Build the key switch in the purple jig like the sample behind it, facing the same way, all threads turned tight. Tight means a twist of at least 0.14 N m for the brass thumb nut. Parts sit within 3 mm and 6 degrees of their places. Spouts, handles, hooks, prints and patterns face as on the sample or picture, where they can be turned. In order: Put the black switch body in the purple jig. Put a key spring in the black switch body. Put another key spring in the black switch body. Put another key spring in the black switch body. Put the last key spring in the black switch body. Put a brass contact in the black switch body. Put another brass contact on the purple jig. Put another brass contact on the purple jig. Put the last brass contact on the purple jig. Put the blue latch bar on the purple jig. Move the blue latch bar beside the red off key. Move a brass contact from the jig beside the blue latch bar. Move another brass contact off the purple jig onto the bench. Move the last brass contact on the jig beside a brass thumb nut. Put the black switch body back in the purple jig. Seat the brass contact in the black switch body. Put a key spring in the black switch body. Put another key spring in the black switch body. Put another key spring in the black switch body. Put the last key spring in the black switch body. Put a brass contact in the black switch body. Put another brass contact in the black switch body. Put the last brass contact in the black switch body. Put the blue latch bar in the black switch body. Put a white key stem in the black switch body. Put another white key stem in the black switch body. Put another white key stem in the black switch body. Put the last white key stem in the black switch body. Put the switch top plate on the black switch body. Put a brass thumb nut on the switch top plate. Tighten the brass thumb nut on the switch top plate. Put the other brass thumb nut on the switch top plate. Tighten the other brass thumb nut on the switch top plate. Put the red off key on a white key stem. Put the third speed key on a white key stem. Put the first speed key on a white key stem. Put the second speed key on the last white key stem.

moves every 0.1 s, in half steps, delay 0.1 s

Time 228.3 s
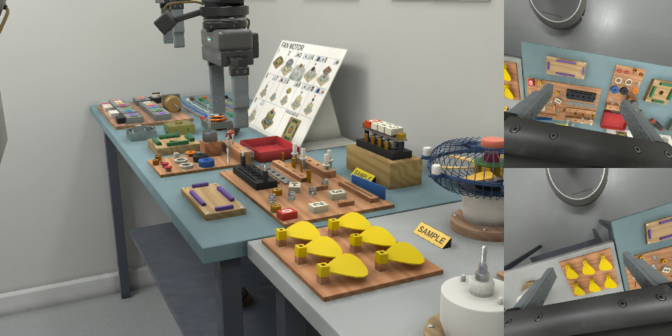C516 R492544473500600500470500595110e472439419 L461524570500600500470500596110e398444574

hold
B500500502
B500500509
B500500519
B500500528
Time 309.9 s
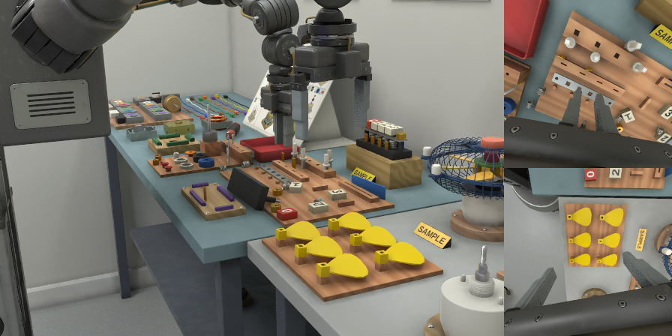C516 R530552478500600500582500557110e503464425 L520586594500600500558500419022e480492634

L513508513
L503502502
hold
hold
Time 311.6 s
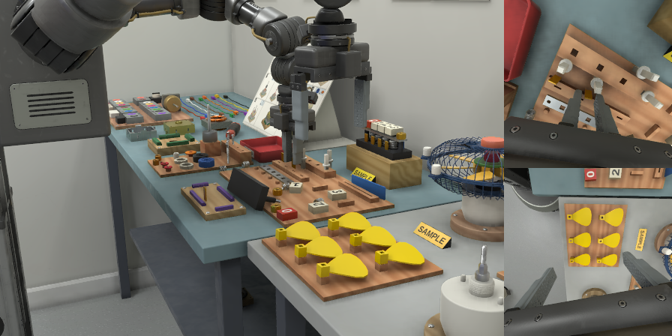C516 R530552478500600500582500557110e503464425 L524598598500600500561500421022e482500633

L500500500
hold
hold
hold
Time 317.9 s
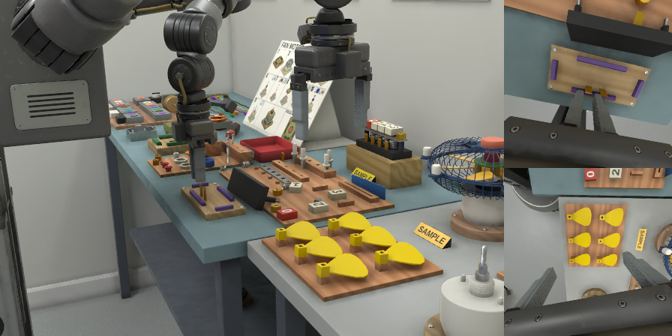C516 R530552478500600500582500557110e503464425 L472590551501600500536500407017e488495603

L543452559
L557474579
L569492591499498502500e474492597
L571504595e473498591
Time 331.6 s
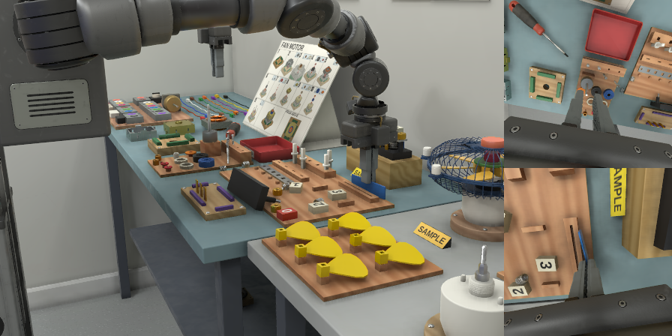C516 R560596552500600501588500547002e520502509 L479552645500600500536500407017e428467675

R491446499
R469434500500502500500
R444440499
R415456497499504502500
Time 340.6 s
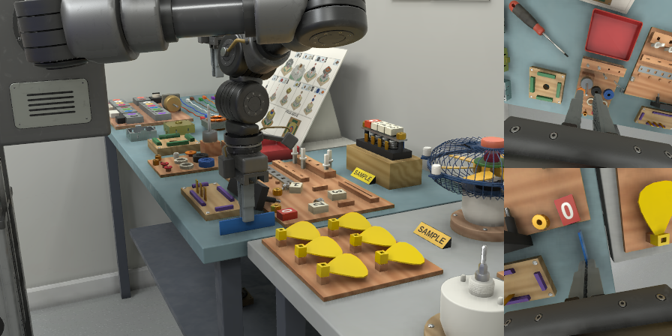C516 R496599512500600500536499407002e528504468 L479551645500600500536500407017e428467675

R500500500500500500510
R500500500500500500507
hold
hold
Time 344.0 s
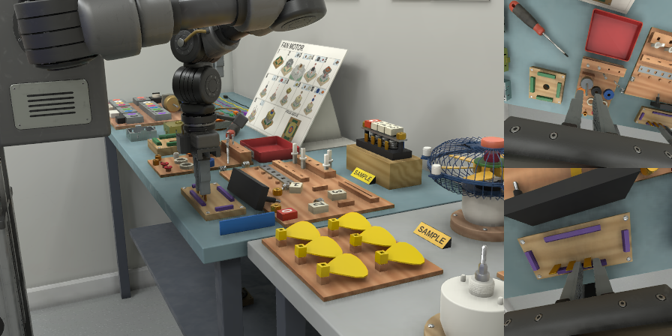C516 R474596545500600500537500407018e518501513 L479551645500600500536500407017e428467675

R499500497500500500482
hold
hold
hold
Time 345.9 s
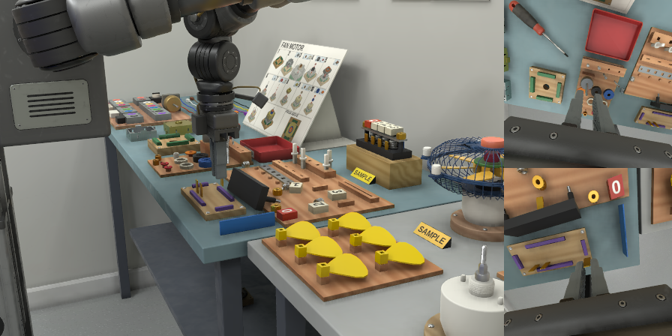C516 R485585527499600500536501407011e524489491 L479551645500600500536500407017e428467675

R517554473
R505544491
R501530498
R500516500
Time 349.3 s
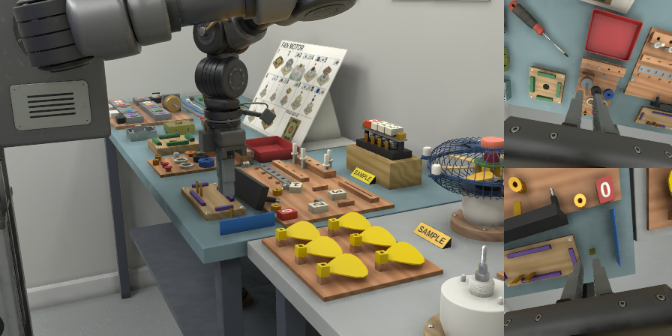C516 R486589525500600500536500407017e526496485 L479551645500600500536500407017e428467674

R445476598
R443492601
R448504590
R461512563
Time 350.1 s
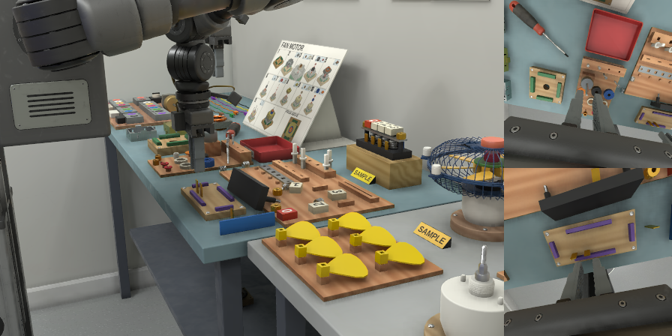C516 R471586551500600500536500407017e515493517 L479551645500600500536500407017e428467675

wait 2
R500508500
R500518500
R500528500500502500500e501518505
R500534500e500524507
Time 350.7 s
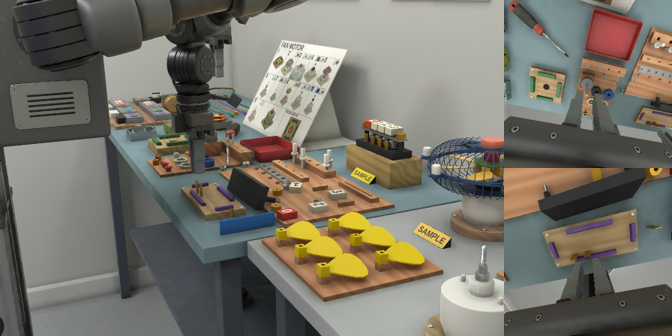C516 R471588551500600500536500407017e515494517 L479551645500600500536500407017e428467675

R500536500e500528507
R500532500
R501522498
R501512498
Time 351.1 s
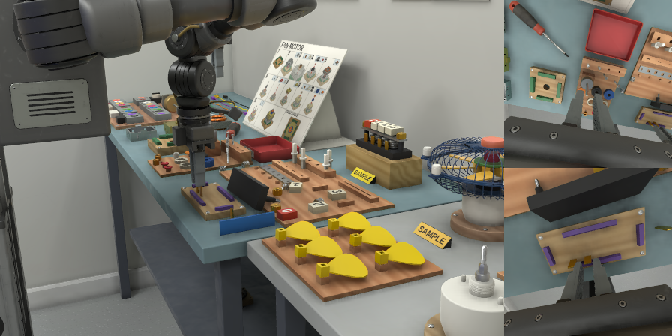C516 R471595551500600500535500406017e515499519 L479551645500600500536500407017e428467675

R500504500
hold
R500500500500500500483
hold
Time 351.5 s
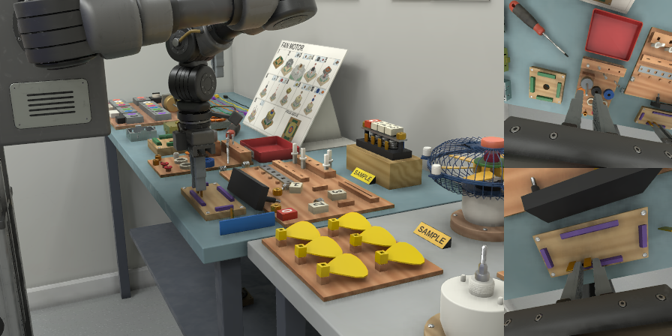C516 R471596551500600500535500406017e515501519 L479552645500600500536500407017e428467675

hold
hold
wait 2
R498494499
R498486499
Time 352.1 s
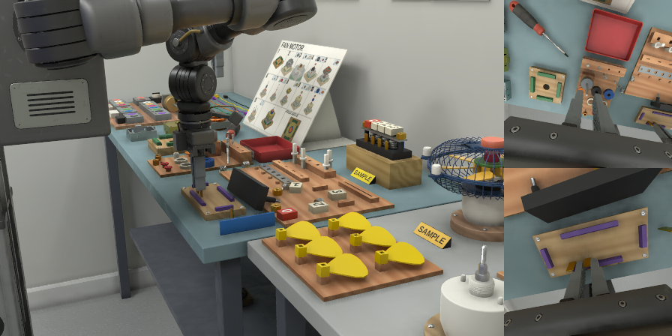C516 R472596551500600500535500406011e515501519 L479552645500600500536500407017e428467675

R500466500
R502448497
R511436486
R524436472
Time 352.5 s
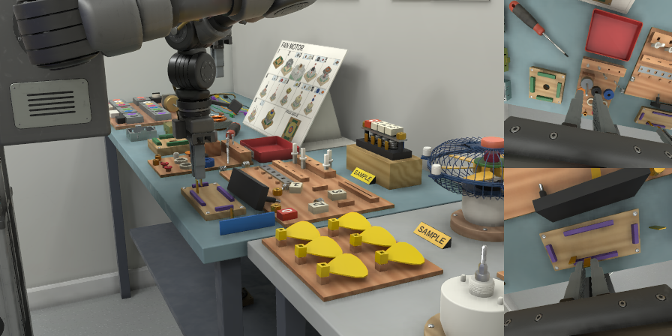C516 R472589551500600500535500406011e515496518 L479552645500600500536500407017e428467675

R543456449
R560480429
R570504416
R574516414500498500500e536510384
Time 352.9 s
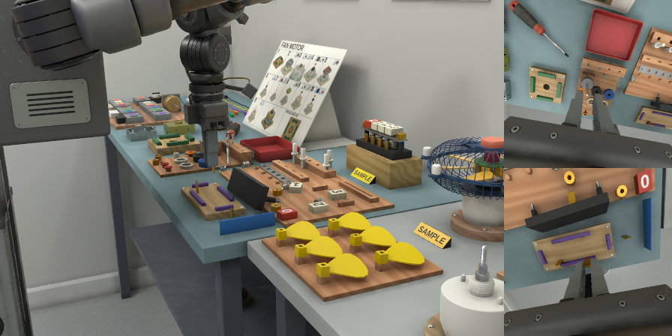C516 R481581540500600500535500406011e520488504 L479552645500600500536500407017e428467675

R566528423e529520396
R553536436e520530414
R534546460e513542447
R518552478e510546476
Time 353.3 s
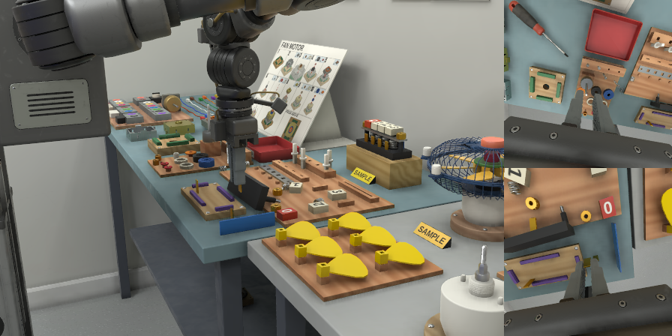C516 R493587525500600500536500407011e526492483 L479552645500600500536500407017e428467675

R507542493
R503530499
R500516500
hold
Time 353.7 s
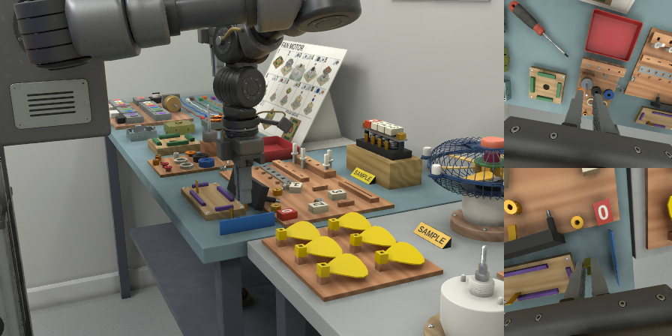C516 R495595524500600500536500407011e527500480 L479552645500600500536500407017e428467675

hold
hold
R499502502
R499508502
R500512500
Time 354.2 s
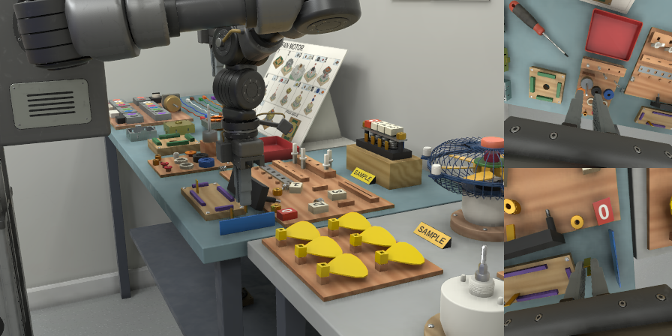C516 R495596524500600500536500407011e527501480 L479551645500600500536500407017e428467675

R500512500
R500512500
R500512500
R500512500
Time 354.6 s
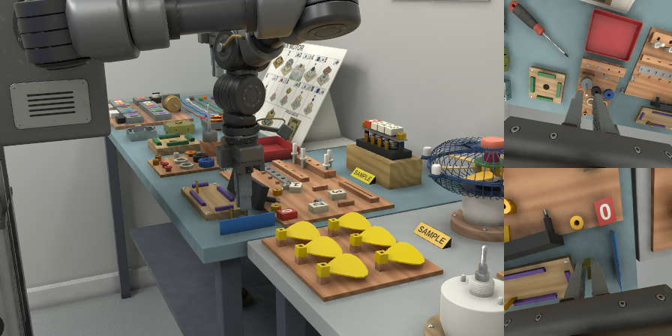C516 R495598524500600500536500407011e527503480 L479551645500600500536500407017e428467675

R500510500
hold
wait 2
R500500500500500500510
R500500500500500500506
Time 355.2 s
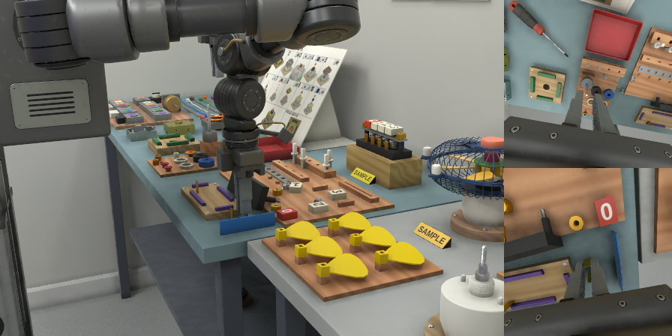C516 R495600524500600500536500407011e527505481 L479551645500600500536500407017e428467675

hold
hold
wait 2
R498494499
R498486499
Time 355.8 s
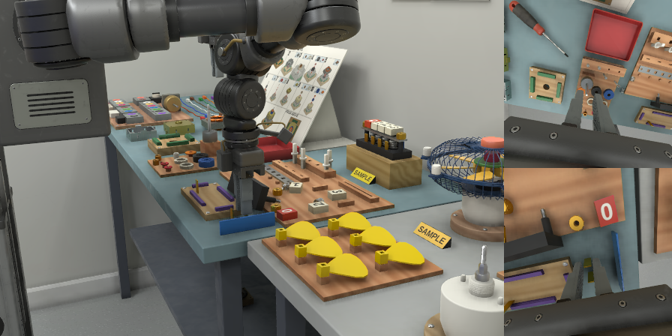C516 R495600524500600500536500407017e527505481 L479551645500600500536500407017e428467675

R499466502
R496448507
R482440522
R466444540499500502505
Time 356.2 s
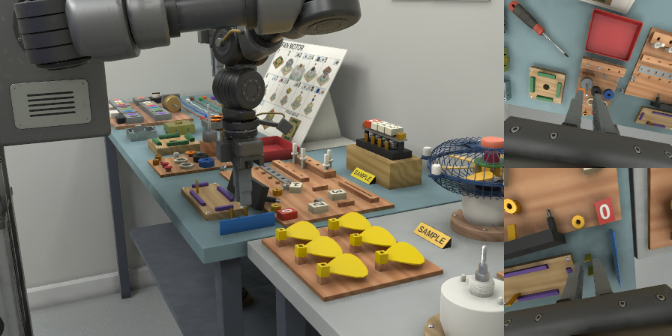C516 R495594525500600500536500407017e527499481 L479551645500600500536500407017e428467675

R449458565e477456587
R436470585
R428484594
R427490593
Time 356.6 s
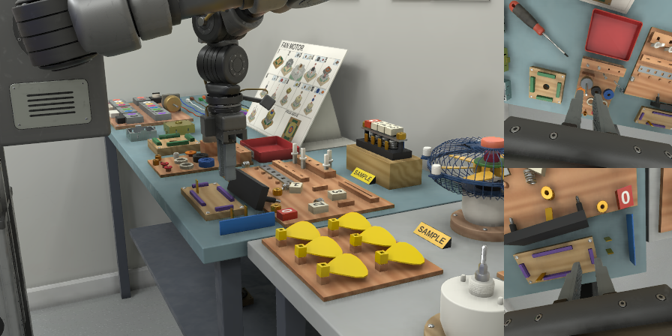C516 R486585536500600500536500407022e523491496 L479551645500600500536500407017e428467675

R433500583
R442508572
R459514552
R476514532
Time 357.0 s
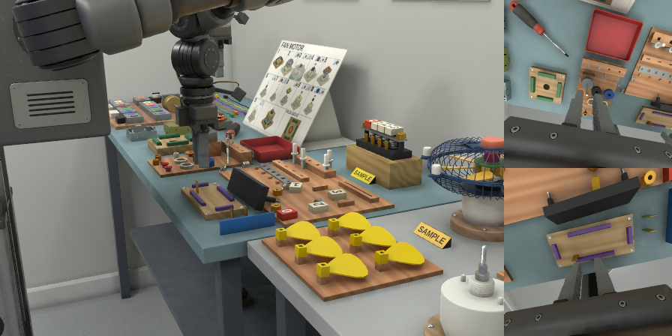C516 R472585553500600499536499407022e514491517 L479552645500600500536500407017e428467675

R489510514
hold
hold
hold
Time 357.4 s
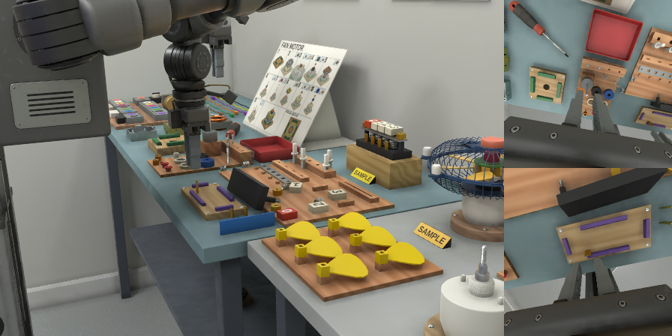C516 R469587558500600500536500407022e512493523 L479552645500600500536500407017e428467675

hold
R500506500
R501516498500498500500
R501528498
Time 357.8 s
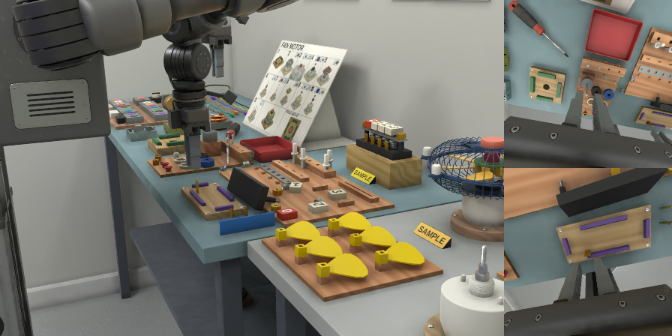C516 R469587558500600500536500407022e512494522 L479551645500600500536500407017e428467675

R500534500
R500536500
R500532500
R500522500
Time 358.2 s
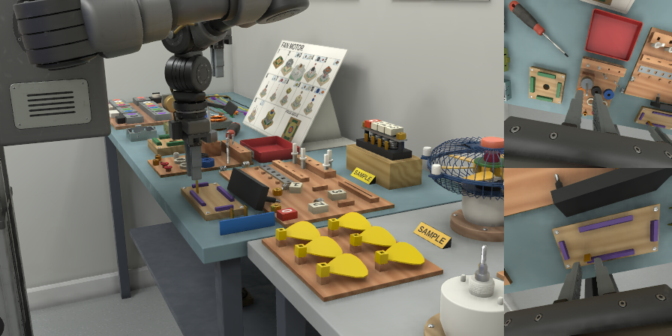C516 R469593558500600500537500407022e512499523 L479551645500600500536500407017e428467675

R500510500
R500504500
hold
hold
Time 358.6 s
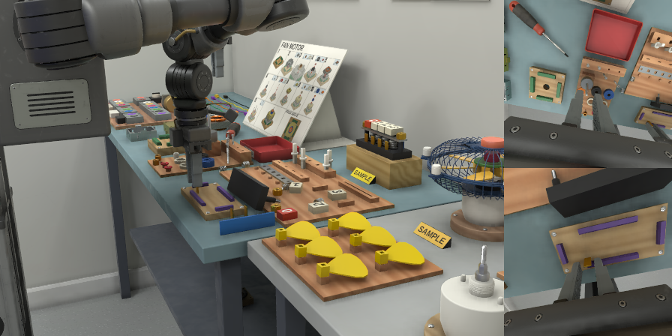C516 R469596558500600500537500407022e512502524 L479551645500600500536500407017e428467675

R500500500501500498478
hold
R499498497500500500500
hold
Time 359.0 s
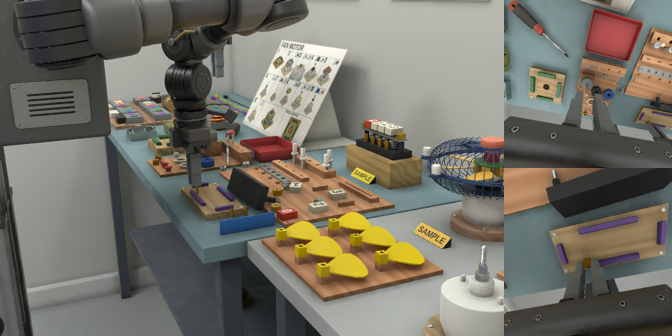C516 R469596558500600500537500407011e512502524 L479552645500600500536500407017e428467675

R500500500
hold
R500500500
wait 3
R500494500
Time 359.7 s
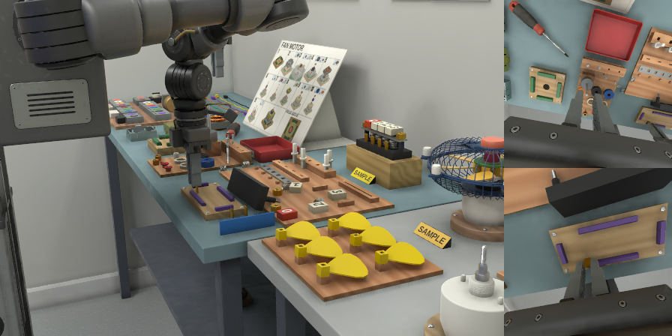C516 R469596558500600500537500407011e512502524 L479551645500600500536500407017e428467675

R501486498
R506466494
R513450487e510452476
R534446467e520448451
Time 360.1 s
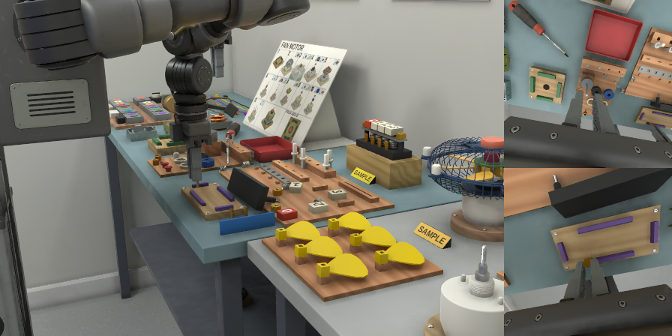C516 R470592557500600500536500407011e512499523 L479552645500600500536500407017e428467675

R556454447e532452424
R575468426
R586480417
R588490413500502500500
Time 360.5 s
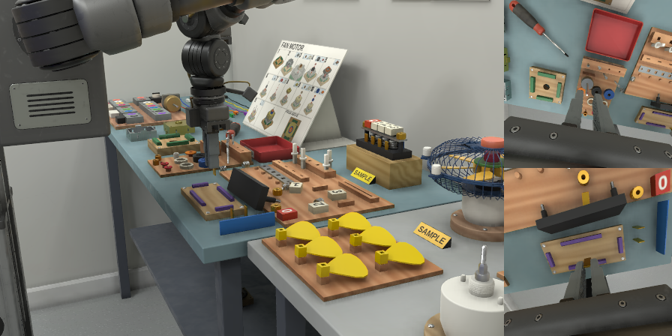C516 R481584546500600500537500407011e518490509 L479552645500600500536500407017e428467675

R586498417
R574514428
R559530442
R539546463
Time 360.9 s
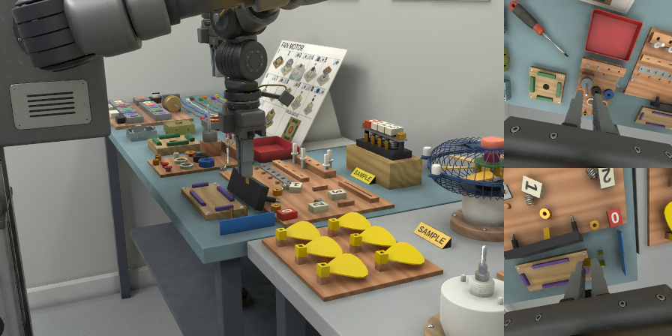C516 R497584530500600500536501407011e525490484 L479551645500600500536500407017e428467675

R519554481
R506546494
R500532500
R499516502
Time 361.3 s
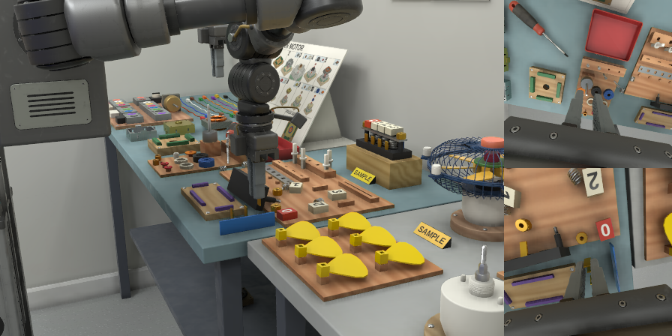C516 R501594526500600500536500407011e527499478 L479552645500600500536500407017e428467675

hold
hold
hold
R500502500
R500506500e500496504
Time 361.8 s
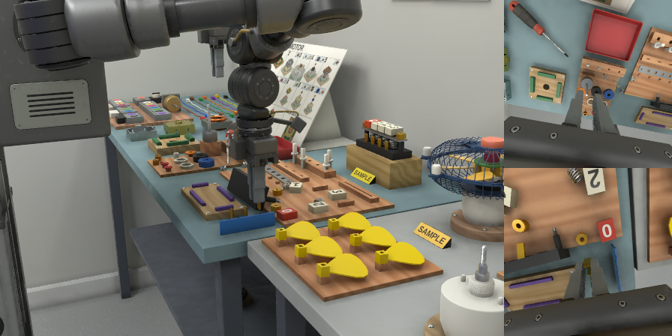C516 R501595526500600500536500407011e527500478 L479551645500600500536500407017e428467675

R500512500e501504503
R503512499e500506504
R500514500e501510503
R500512500e501508503
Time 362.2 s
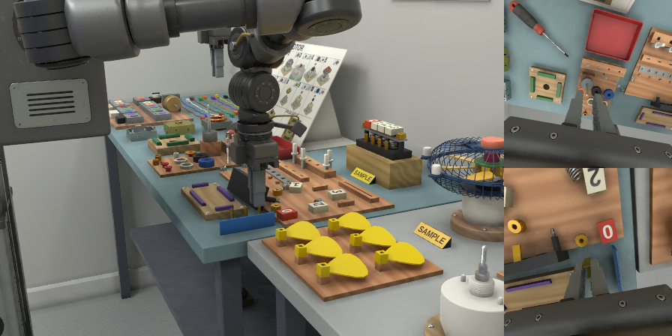C516 R502597526500600500536500407011e527501479 L479551645500600500536500407017e428467675

R498512499e501514498
R500508500e500510500
R500506500
hold
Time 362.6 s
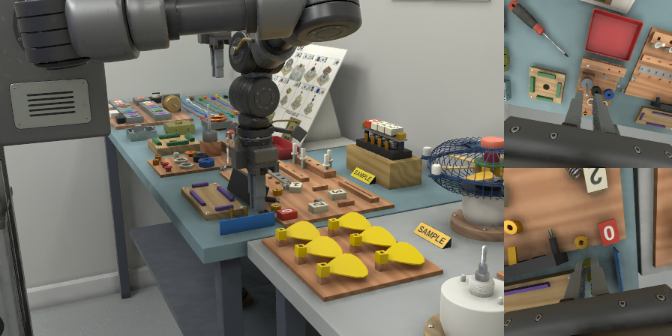C516 R501600526500600500536500407011e527503479 L479552645500600500536500407017e428467675

hold
hold
R500500500500500500510
R500500500500500500506
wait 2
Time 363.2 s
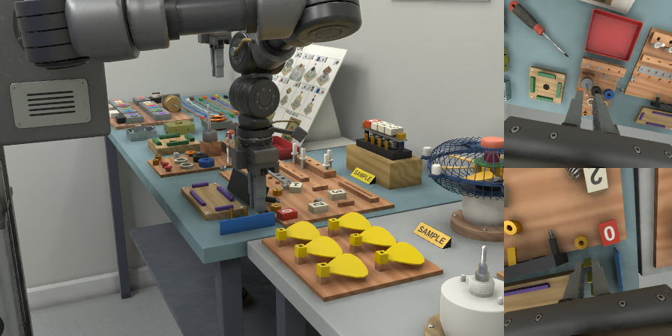C516 R501600526500600500536500407017e527503479 L479551645500600500536500407017e428467675

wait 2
R500494500
R500486500
R500466500
R500448500498504503500
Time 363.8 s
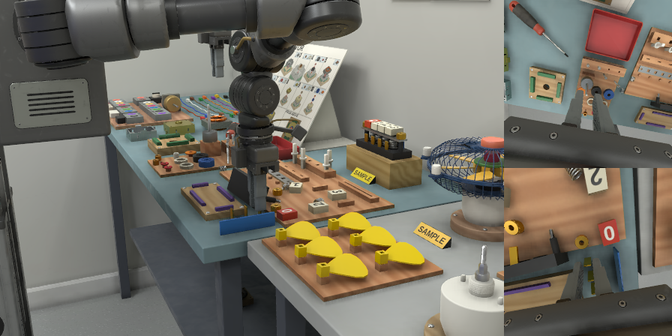C516 R502599527500600500536500407017e527502479 L479552645500600500536500407017e428467675

R498438503493514515500
R497440510486528527509
R496456518475548537500e493470524
R497472528468566537500e491476546
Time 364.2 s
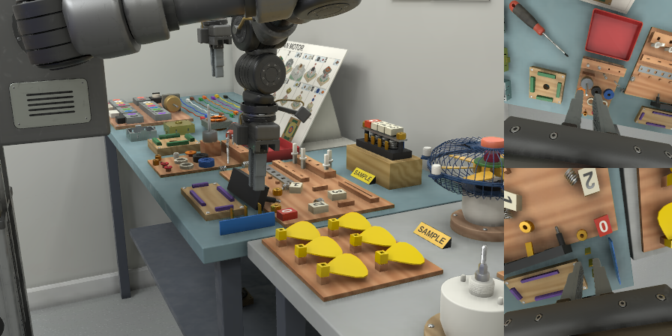C516 R501588527491600496527499404020e527495478 L479551645500600500536500407017e428467675

R501486540467582524500e492494556
R506490548465590507500e491494558
R508496549466596494500e489496557
R512498549468596487500e491500546
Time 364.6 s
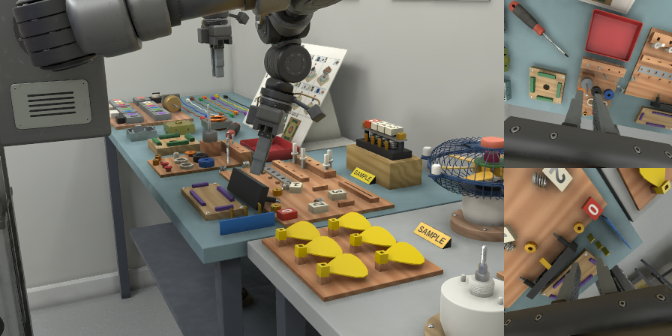C516 R501584535469594486476478405026e525492488 L479552645500600500536500407017e428467675

R511502547469594486500e491510546
R512508542471584487500e489506545
R509512531478562489500e491504534
R506512520488540493500e495508520
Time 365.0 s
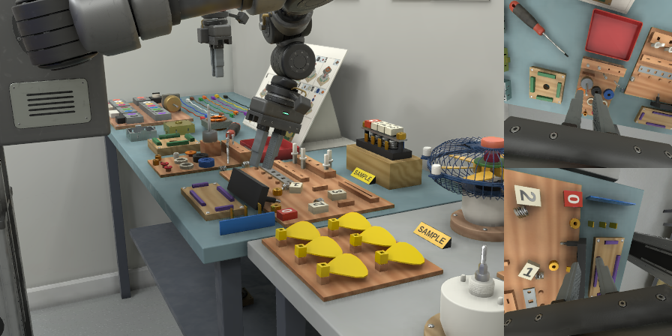C516 R504584544468594486424466445026e523492497 L479551645500600500536500407017e428467675

R502506508495518497500
R499502502498506499500
hold
hold
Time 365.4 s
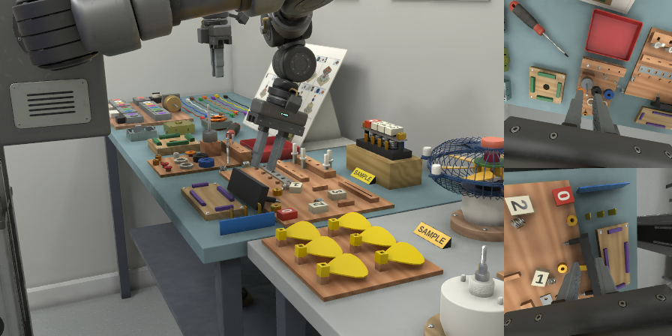C516 R504586547468594486414465462026e522493500 L479551645500600500536500407017e428467675

hold
R497508498
R495518497
R491528495
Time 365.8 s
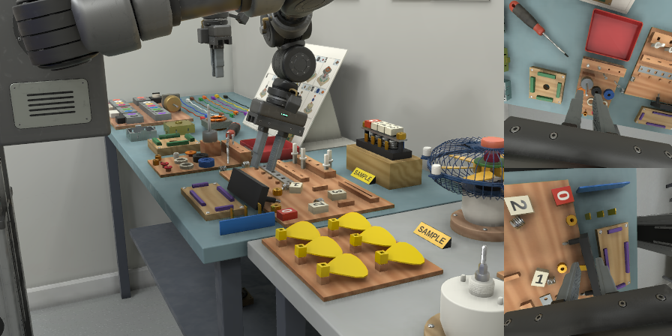C516 R504586547468594486414465462026e522494500 L479552645500600500536500407017e428467675

R489532495
R489532495
R489530495
R492520498
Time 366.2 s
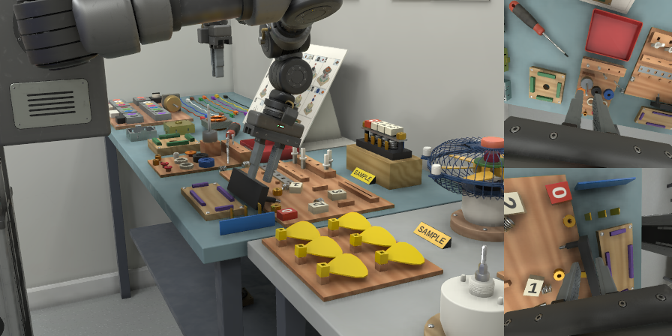C516 R502592546468594486414465462026e523498500 L479552645500600500536500407017e428467675

R495512497
hold
hold
hold
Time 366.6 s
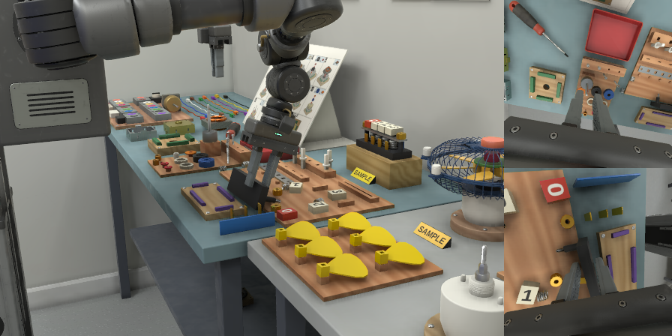C516 R501595545468594486414465462026e523501500 L479551645500600500536500407017e428467675

R500500500500500500474
hold
R500500500
hold
hold
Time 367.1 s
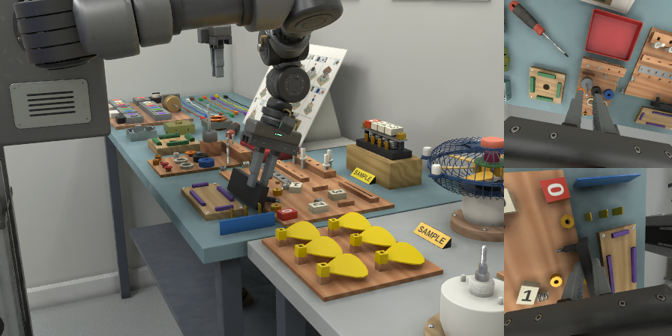C516 R501595545468594486414465462016e523501500 L479551645500600500536500407017e428467675

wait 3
R500492500
R500484500
R500460500
R500440500
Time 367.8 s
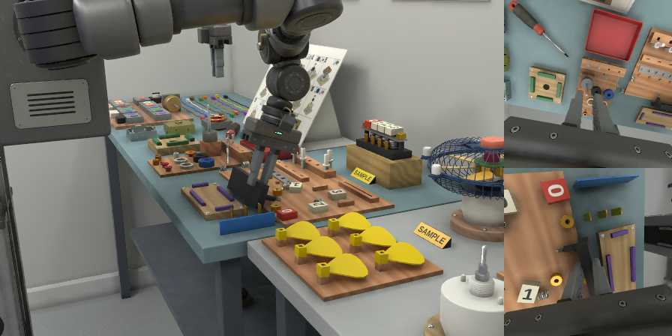C516 R501594545468594486414465462016e523500500 L479552645500600500536500407017e428467675

R500416500
R500406500502498501500e492430483
R503410502509492501500e491432476
R506422506518484502500e495444466 L499498497500500500540
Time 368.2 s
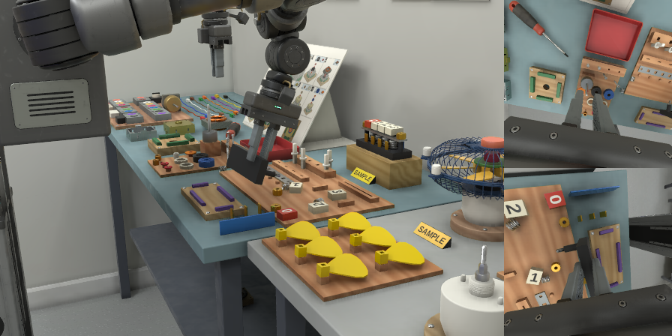C516 R501579546469594486414466462016e522489498 L479552645500600500536500407017e428467675

R513442513532470501500 L505492484494500499540
R520458517545458499500 L512484465489502495540
R525470517553450495500 L522470436476502493532
R525472520556448492500 L528458412469504490500
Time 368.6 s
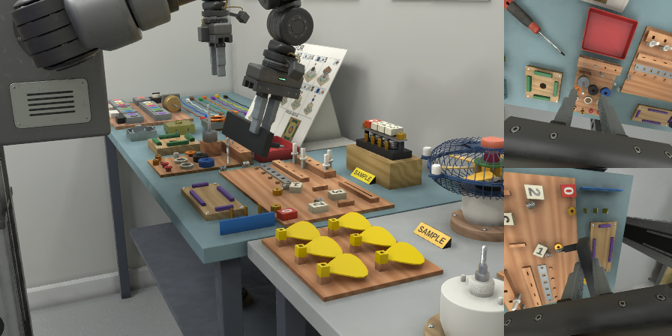C516 R504567548470595499424476440016e522481488 L480550642501600496536496407042e427467675

R524474522557446488500 L533448396461504488500
R524474522557446483500 L533446389459504487500e497508505
R526472523556448481500 L535444388457504486500e500510504
R526472523557448476500 L534442387457504486500e504514505
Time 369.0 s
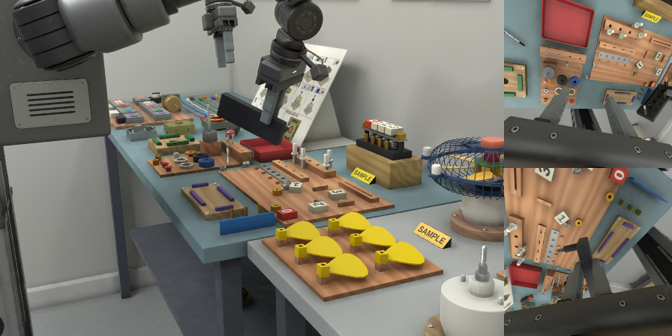C516 R509561552473593526452510413016e524482473 L486541623509596472532471410060e427468675

R525470520555450471500 L536440386456504485500e510522506
R525470520555452468500 L536442386457504483500e517526506
R525470520551456466500 L534452394460504485500e528530501
R524472519547460465500 L529468403468502487500e534530498
